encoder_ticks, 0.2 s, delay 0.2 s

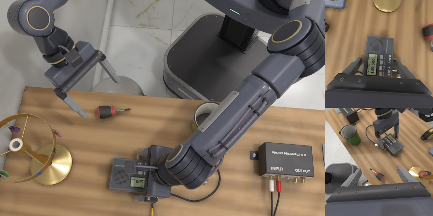R joints -8 69 -2 31 18 79 93, 679 -15 153, -1 58 -81, 100 2 1, 104. L joints 9 76 17 30 -14 61 -59, 746 169 31, 25 -37 -89, -82 -57 0, 100. Torso joints 492. Camera 803 275 815, -28 -22 -94, -64 77 1
1954,2828,2026,2406,2251,2941,3107,104,2149,2907,2247,2389,1883,2741,1377,100,492

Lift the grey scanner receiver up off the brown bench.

1953,2828,2026,2406,2251,2941,3107,104,2148,2908,2246,2387,1883,2743,1378,58,492
